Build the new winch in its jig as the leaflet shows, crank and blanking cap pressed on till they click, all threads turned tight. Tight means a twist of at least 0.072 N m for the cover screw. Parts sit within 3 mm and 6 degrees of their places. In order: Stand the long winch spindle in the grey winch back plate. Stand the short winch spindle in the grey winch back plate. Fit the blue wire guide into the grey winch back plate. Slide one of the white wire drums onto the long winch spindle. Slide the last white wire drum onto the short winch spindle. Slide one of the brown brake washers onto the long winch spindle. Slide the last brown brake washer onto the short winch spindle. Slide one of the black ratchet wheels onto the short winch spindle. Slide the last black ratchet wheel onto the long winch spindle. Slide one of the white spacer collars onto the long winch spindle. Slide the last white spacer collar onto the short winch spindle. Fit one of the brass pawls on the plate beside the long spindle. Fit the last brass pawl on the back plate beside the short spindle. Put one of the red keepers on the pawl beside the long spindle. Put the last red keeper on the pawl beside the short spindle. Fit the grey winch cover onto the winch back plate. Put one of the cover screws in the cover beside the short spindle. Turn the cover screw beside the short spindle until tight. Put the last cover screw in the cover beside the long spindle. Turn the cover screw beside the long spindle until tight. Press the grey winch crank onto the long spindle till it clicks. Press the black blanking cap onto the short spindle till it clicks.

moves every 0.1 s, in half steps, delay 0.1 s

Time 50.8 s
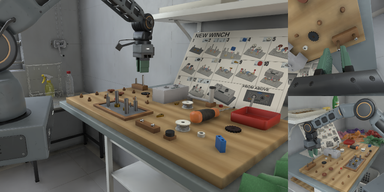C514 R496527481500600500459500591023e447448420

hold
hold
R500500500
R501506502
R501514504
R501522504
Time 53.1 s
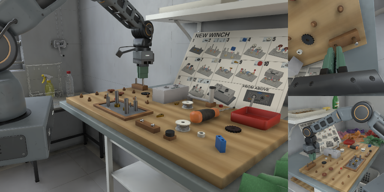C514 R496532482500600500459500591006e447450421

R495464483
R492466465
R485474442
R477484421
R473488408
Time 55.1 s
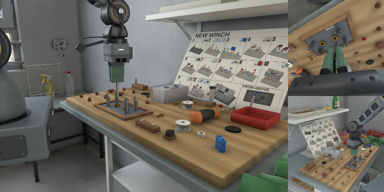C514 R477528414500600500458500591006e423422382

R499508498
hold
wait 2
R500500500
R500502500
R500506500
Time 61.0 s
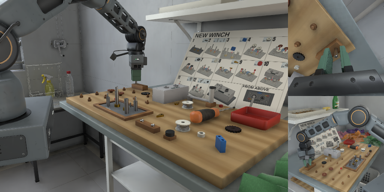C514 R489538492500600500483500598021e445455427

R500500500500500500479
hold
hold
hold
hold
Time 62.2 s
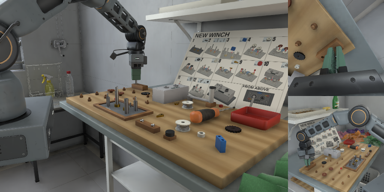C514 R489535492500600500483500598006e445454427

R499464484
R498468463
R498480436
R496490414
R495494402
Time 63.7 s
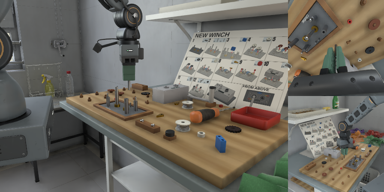C514 R485526423500600501482499598006e430424387

R497498424
R498504436
R499512446
R499524459
R497530470
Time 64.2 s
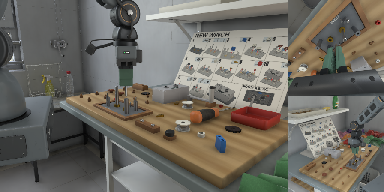C514 R485529407499600500482500598006e427423381

R501526481
R500518492
hold
R500502500
hold
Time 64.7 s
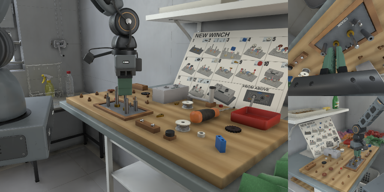C514 R485533404500600500482500598006e430423382

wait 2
R501502502
R501504502
R500506500
R500508500
R500508500
R500508500
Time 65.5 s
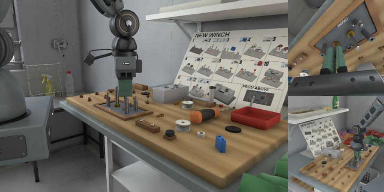C514 R485535404500600500482500598006e431424382

R500508500
R500508500
R500506500
hold
hold
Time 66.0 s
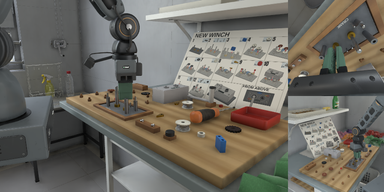C514 R485537404500600500482500598006e432424383

hold
R500498500499500498510
hold
R500500500500500500500
hold
hold
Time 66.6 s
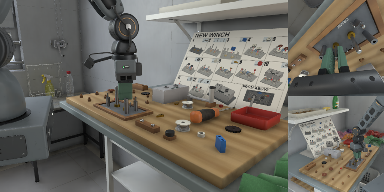C514 R485537404500600500482500598016e432424383

hold
R500494500
R500486500
R500472500
R500458500
R506454492
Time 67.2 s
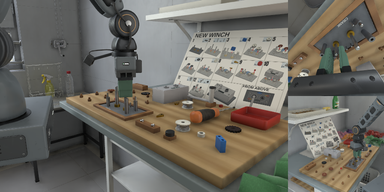C514 R485532404500600500482500598016e428423381

R517464480
R535482461500502500504
R551500439500504500500
R564512425500506500508
R570516419500506500500
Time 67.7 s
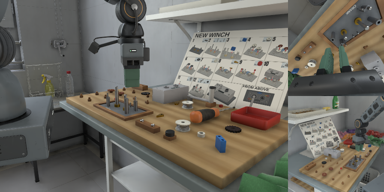C514 R493526394500600500484500599021e432424378

R570516419498506501503
R570516417
R570518417499504498504
R570518417499506498500
R570516417499506498503
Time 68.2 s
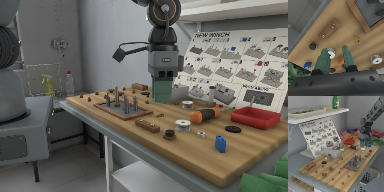C514 R513531372500600501490499599032e448430372

R570516417500506500500
R567516422498504501503
R563516430498504499500
R553514439499504498500
R541514453
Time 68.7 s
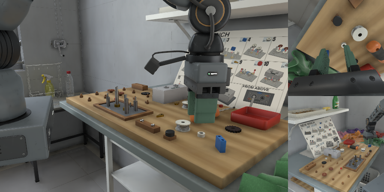C514 R531535351500600500494500600038e461441363

R530514466498502499500
R517514480
R508510491500500500503
hold
hold
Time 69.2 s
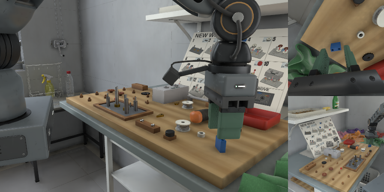C514 R536538345500600500495500600038e465446360

hold
hold
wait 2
R502506501
R502514501
R502522501
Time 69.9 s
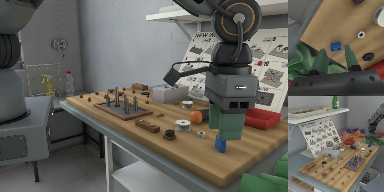C514 R537539345500600500495500600041e466446360

R500524500
R500518500
R500510500
R500504500
R500502500
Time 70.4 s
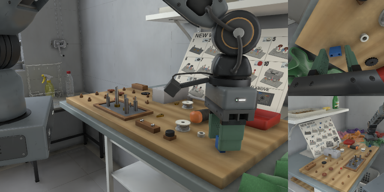C514 R537543345500600500495500600041e467448360

R500500500499500498460
R500500500
R500500500500500500500
hold
hold
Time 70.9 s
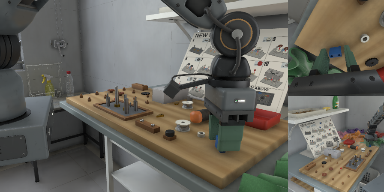C514 R537544345500600500495500600028e467448360

hold
R500498500
R499488502
R493478510500496500500
R476474534500490500500
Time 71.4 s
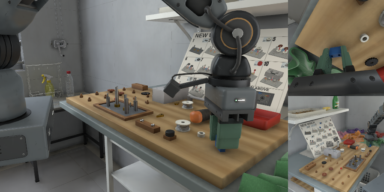C514 R536542345500600500495500600025e466446361

R460476557500486500500
R448478573500482500500
R442482581501478502500
R441482586501476502500
R440482588501476502500
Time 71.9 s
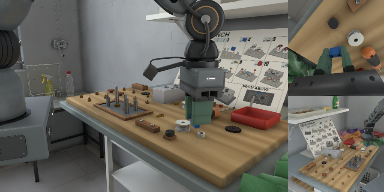C514 R524536363500600500478500598025e455435370

R438484587500478500500
R438484587500478500500
R439482586501476502500
R440482588502476501500
R440484588502478501500
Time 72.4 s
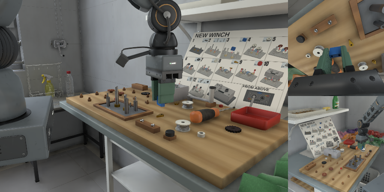C514 R507531387501600499457501590025e441427379

R438484589501478502500
R439486586501478502500
R444492581501478502500
R455508567502482501500
R465526552502486499500
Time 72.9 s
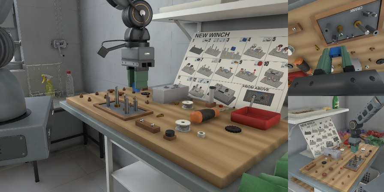C514 R491528409500600499440501580025e432424384

R481538528
R495540510
R501534502501500502500
R500522500
R500510500
